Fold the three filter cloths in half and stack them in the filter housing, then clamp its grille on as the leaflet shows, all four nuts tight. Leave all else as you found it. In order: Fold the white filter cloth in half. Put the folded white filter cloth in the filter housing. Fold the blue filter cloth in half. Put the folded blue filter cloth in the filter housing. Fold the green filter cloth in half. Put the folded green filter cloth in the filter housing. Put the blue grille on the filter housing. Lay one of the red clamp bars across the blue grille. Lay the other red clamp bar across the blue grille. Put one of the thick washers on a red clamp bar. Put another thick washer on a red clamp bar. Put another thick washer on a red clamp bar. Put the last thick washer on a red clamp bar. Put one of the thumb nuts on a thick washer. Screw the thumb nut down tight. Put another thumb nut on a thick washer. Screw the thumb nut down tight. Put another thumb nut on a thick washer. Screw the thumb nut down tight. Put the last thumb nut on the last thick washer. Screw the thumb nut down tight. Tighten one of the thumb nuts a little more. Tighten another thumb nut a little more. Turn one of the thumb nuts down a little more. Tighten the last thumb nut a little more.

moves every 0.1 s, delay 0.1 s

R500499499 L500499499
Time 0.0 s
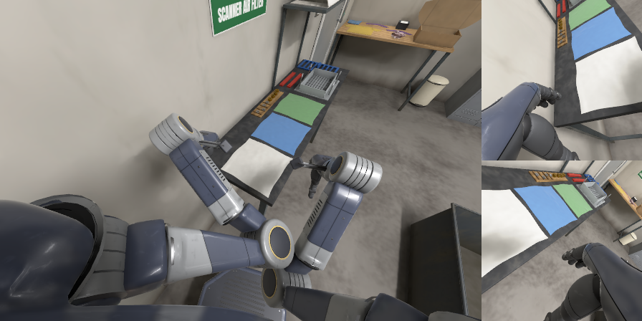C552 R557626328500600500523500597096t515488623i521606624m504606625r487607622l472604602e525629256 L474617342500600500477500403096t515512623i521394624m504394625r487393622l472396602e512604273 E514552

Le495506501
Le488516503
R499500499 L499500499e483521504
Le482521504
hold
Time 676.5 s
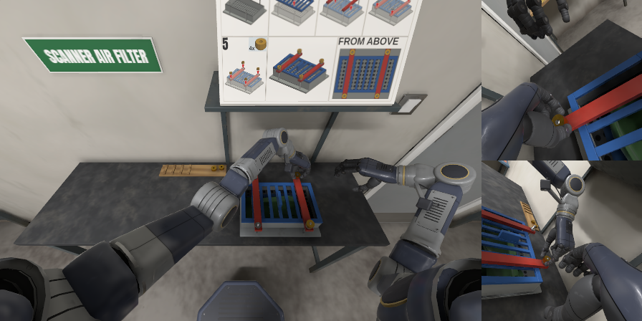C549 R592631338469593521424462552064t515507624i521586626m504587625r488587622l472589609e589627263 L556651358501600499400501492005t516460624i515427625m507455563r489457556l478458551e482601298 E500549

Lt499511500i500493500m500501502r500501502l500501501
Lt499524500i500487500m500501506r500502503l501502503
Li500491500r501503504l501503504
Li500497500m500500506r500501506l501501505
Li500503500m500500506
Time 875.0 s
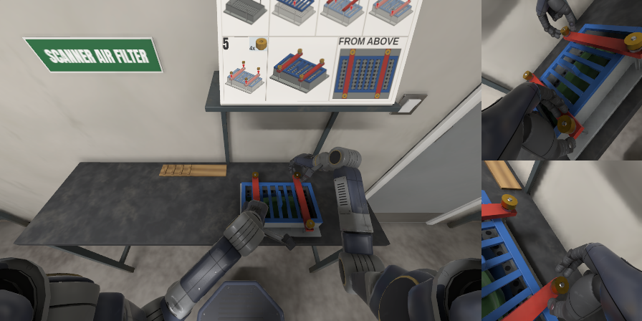C549 R558652361499600500451500587041t515519624i524574625m506575625r490541566l478539559e574632269 L513652308500600500468500405039t514480624i523426626m506426625r490459562l478460556e450640242 E500549

L499499499
Lr500500502l500500501
Lr500500502l500500501
Lr500500502
L500499499500498500500
L501499498500492500500r500500501
L502499497500488500500
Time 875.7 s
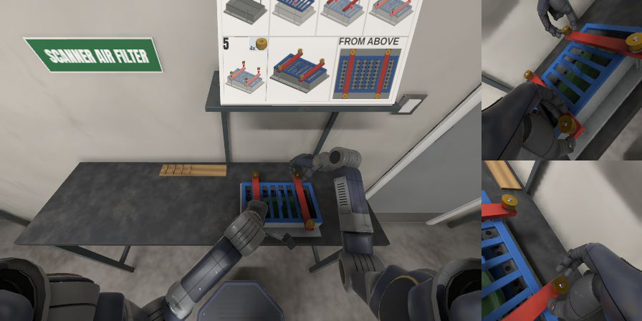C549 R558652361499600500451500587041t515519624i524574625m506575625r490541566l478539559e574632269 L513652308500600500471500404037t515479624i523427626m506427625r490459565l479461559e450640242 E500549

L502499497500486501500
L501499498499486501500
L500499499500487500500
L500500499500489500500
hold
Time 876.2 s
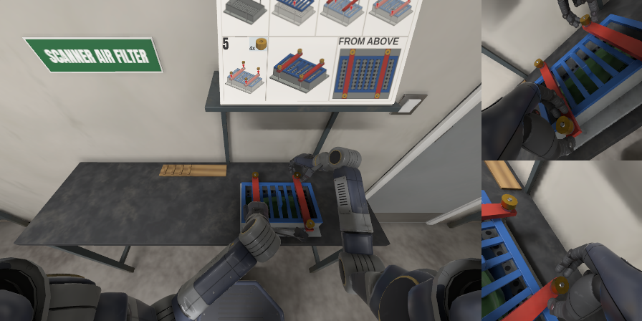C549 R558652361499600500451500587041t515519624i524574625m506575625r490541566l478539559e574632269 L514652308500600500497500400037t515479624i523427626m506427625r490459566l479461559e456639244 E500549

hold
hold
L497500499t500496500i500506499m500504500
L496500500
Lt500496500i500505500m500505500
Lt500496500i500504500m500505500
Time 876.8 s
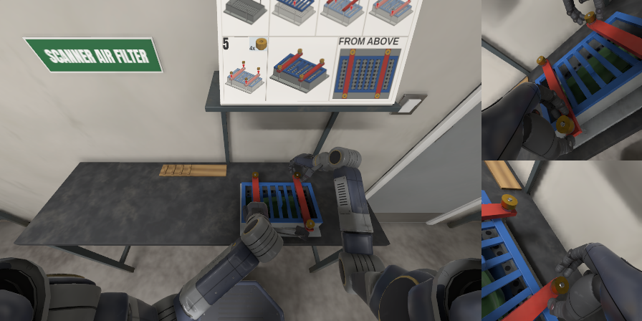C549 R558652361499600500451500587041t515519624i524574625m506575625r490541566l478539559e574632269 L514652308500600499498499400031t515477624i523432625m506430625r490459566l479461559e456639244 E500549

Li500504500m500504500
Lt500496500i500505500m500505500
Lt500501500i500499500m500505500
Li500499500m500505500
Lt501494499i500504499m500502499
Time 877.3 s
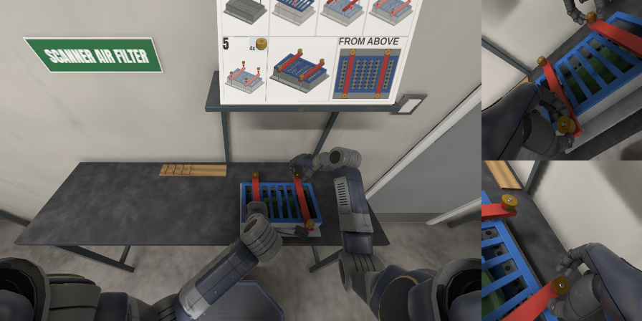C549 R558652361499600500451500587041t515519624i524574625m506575625r490541566l478539559e574632269 L514652308500600499498499400023t515474624i524435626m506437625r490459566l479461559e456639244 E500549

Lt502483496i499510498m500506497r500500498l500499498
Lr500500497l501500497
Lt502481495i498510497m499508497r500500497l501500497
Lt502479493i498512496m499509496r500500497l501499497
Lt502477493i498513496m499510496r500500497l501500498
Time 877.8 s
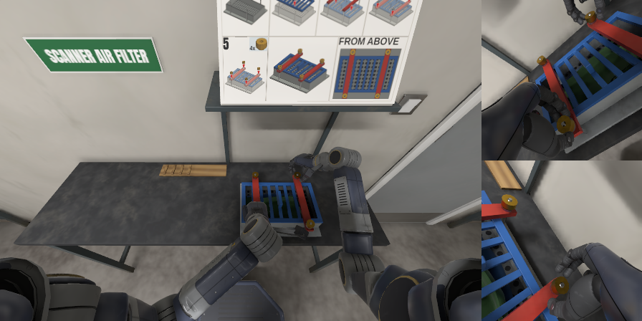C549 R558652361499600500451500587041t515519624i524574625m506575625r490541566l478539559e574632269 L514652308500600499498499400019t515472624i524436626m506439625r490460563l479461556e456639244 E500549

Lt502476492i498514496m500510496r500500497l500500498
Lr500500497l500500498
Lt503475491i497515495m500510495l500500498
L499499499500505500500t503474491r500499498l500499498
L499499499500510500500t503473490m500511495r500499498
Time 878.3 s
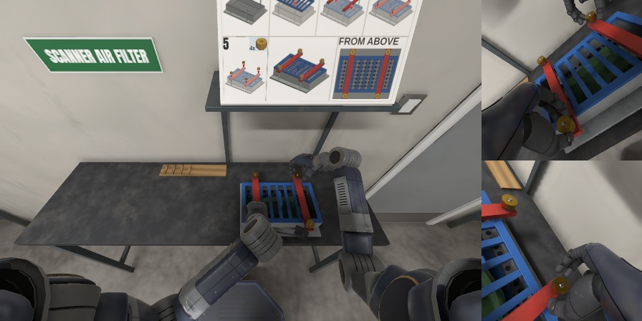C549 R558652361499600500451500587041t515519624i524574625m506575625r490541566l478539559e574632269 L514652308500600499497499400018t515471624i524437626m506439625r490460558l479460553e456639244 E500549

L499499499500513500500i497516494l500499499
L499499499500513500500t502471489i497517494m500512495r499499499l500499499
L500499499500513499500t501468487i497519493m499513494
L500499499500512499500t500467486r499499499l500499499
L500499499500509500500t499467486r500499499
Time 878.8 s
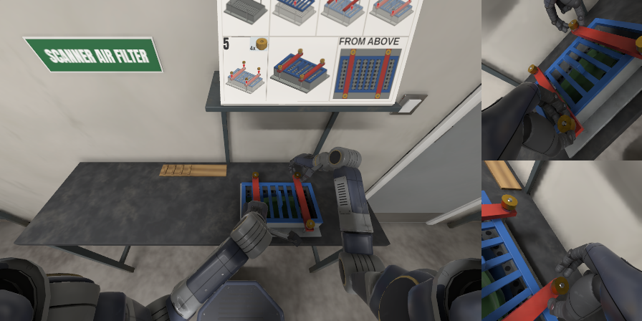C549 R558652361499600500451500587041t515519624i524574625m506575625r490541566l478539559e574632269 L513652308500600499477499403017t518471624i524437626m506441624r490458557l478459551e452640243 E500549

L500499499501506500500t498467486
L500499499501505500500
L500499499500505500500
L500499499500505500500t497468486
L500499499500504500500
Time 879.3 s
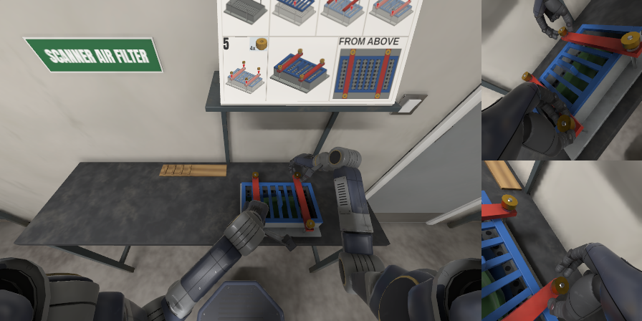C549 R558652361499600500451500587041t515519624i524574625m506575625r490541566l478539559e574632269 L513652308499600500465499406017t519471624i524437626m504441624r490457556l478458551e450640243 E500549

L500499499500503500500
Lt495468486
hold
hold
L500499499500506500500
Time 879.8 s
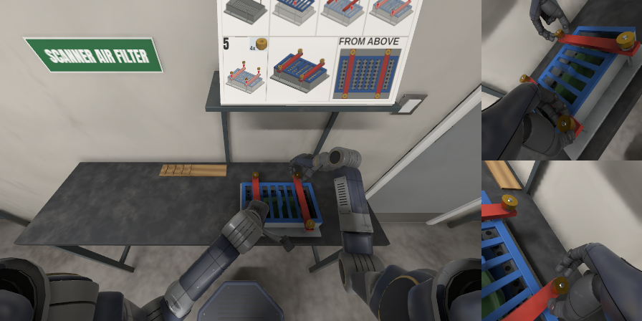C549 R558652361499600500451500587041t515519624i524574625m506575625r490541566l478539559e574632269 L514652308499600500462499408017t518471624i524437626m504441624r490457556l478458551e450640243 E500549

L500499499500511500500
L500499500500513500500
L500499500500513500500t495468486i497519492m501511495
L500499499500513499500
L500499499500513499500
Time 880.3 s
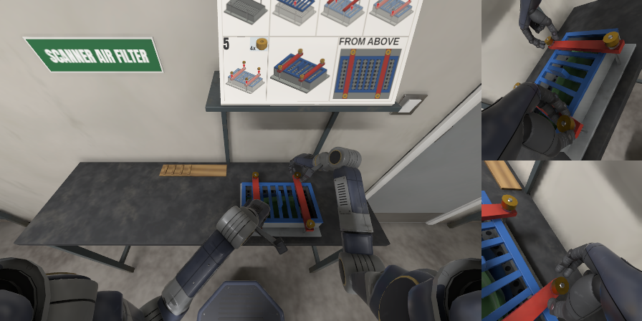C549 R558652361499600500451500587041t515519624i524574625m506575625r490541566l478539559e575632269 L514652308499600499446499416017t517471624i524437626m504441624r490457556l478458551e449640242 E500549

L500499499500510500500
L500499499500507500500t493468486
L500499499500506500500
L500499499500505500500
L500499499500505500500
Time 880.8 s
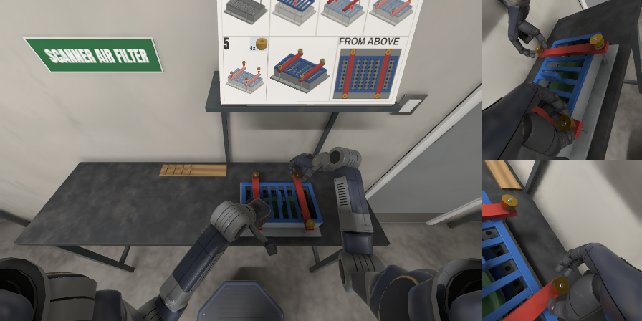C549 R558652361499600500451500587041t515519624i524574625m506575625r490541566l478539559e574632269 L514652308499600499433499426017t517471624i525437625m505440625r490457556l478458551e449640242 E500549

L500499499500505500500
hold
Lt492468486m501511495
hold
hold
L500499499500507500500
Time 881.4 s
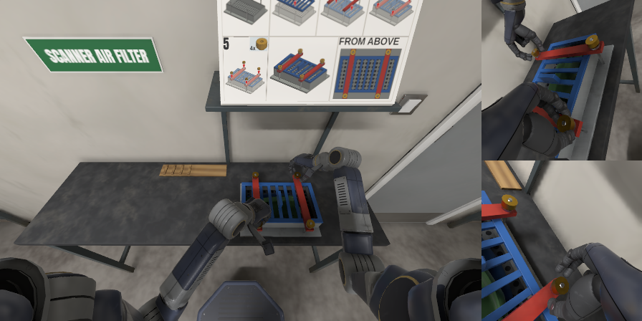C549 R558652361499600500451500587041t515519624i524574625m506575625r490541566l478539559e574632269 L514652308499600499430499428017t517471624i525437625m505440625r490457556l478458551e449640242 E500549

L500499499500512500500t491468486
L500499499500514500500
L501499499500514500500
L501499496500514500500t513475489i496520493m500513493
L499499494500514500500t515487495i496518494
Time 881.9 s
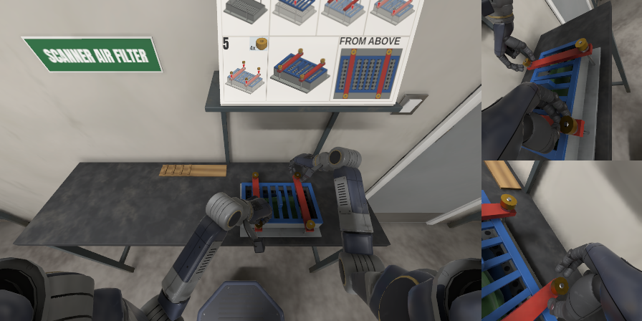C550 R558652360499600500451500587041t515519624i524574625m506575625r490541566l478539559e574632268 L514651308500600500416500446000t503449616i524442624m506443624r490457556l478458551e451640243 E500549

L496500495499514500500t514489496m499513494
L496500494499513500500t513487496i496517494
L497501494499508501500t513486495i497519493m498514494
Li497520492m498515493
Lt514485493i496521492m498516492
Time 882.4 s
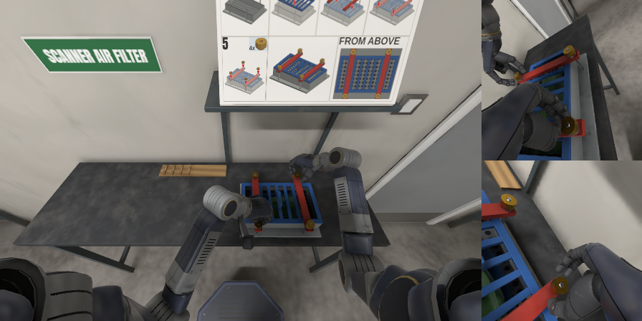C550 R558652360499600500451500587041t515519624i524574625m506575625r490541566l478539559e574632268 L514651309500600501408500460000t504449617i525441626m506443625r490457556l478458551e454639244 E500549

Lt513485493m499517491
R498498498 L495501493t512486494i496518493
R498495499 L495499494499501501500t511496499i499511495m503510494r500501502l500501501
R499492500500501499500 L495497494t508518506i501495499m500494499r500502506l501502505
R499491499 L495494494t506531508i500488500m500488499l500501505
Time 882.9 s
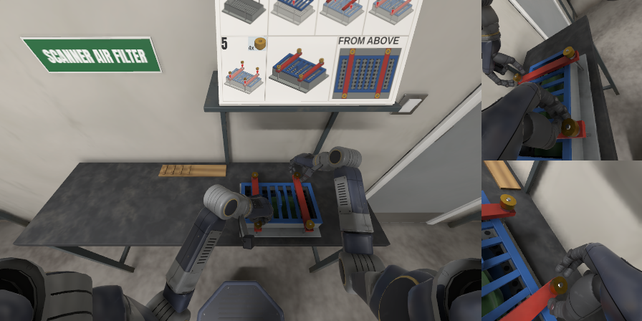C550 R558651360499600500452500588041t515519624i524574625m506575625r490541566l478539559e574631269 L514650309500600500408500461000t506448616i523441626m506441625r490459558l478459552e454639245 E500549

R499491498 L495493494t506534508i501483500m500487500l501502507
R499491498 L497494495t510534505i500485499m500488500r500500502
R500491499 L499493498t508519501i500493500m500493501r500500502
R500491501 L500492500t504504500i500499500m500496500r500500502
R500491501 L499492500t500496500r500500502
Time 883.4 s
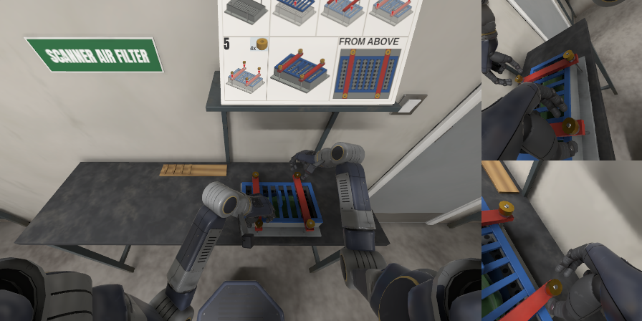C549 R558647361500600500452500588041t515519624i524574625m506575625r490541566l478539559e576631271 L514647308499600500408499461048t516488624i523423625m506425625r490460563l479461559e457639247 E500549

R499490499 L499491500t499494500r500500502e509498502
R498490498 L499491499r500500502e509498501
Le505499501
R499498499 L499498499
hold
